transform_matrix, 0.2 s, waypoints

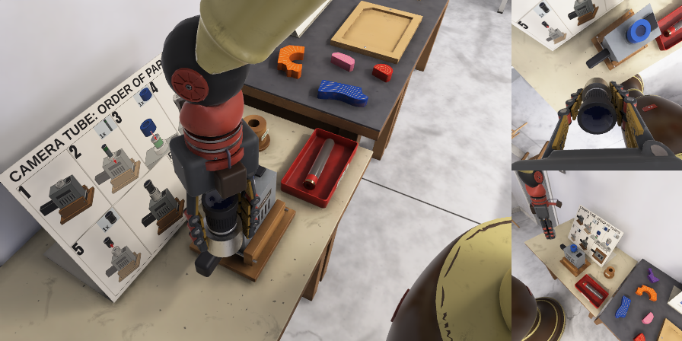R 453 159 241, -1 1 -100, -39 -92 -1, 54. Camera 213 402 756, 39 -53 -75, -80 -60 0
matrix: 0.920 -0.392 -0.007 0.453 -0.392 -0.920 0.011 0.159 -0.011 -0.007 -1.000 0.241; gripper: 0.054

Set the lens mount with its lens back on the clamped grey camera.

matrix: 0.971 -0.239 -0.007 0.503 -0.240 -0.971 -0.003 0.067 -0.006 0.004 -1.000 0.245; gripper: 0.044
